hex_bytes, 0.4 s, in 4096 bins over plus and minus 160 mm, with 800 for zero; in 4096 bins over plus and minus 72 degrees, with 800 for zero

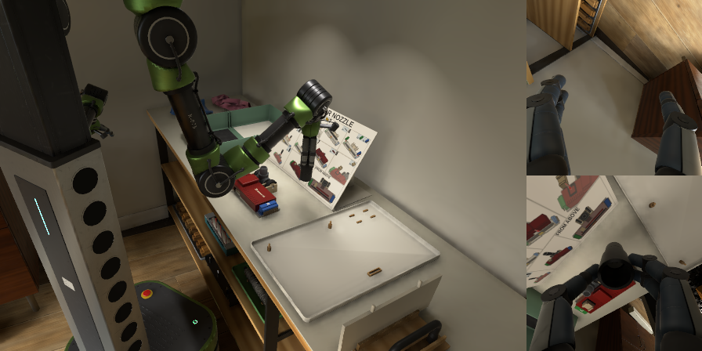R 155 555 992, 1 100 0, -9 0 -100, 35, tips 0 -26 144, 12 27 146, -12 26 146. L -667 677 1287, -13 88 46, -53 33 -78, 126, tips 0 75 145, 12 -74 147, -12 -74 147. Base. Camera 1529, 1 53 85, 100 -2 0

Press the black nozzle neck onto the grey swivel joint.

3F850B7FF8077FD787D70800800800800800800800800800800800800800800800000800800800800800800800800800800800800
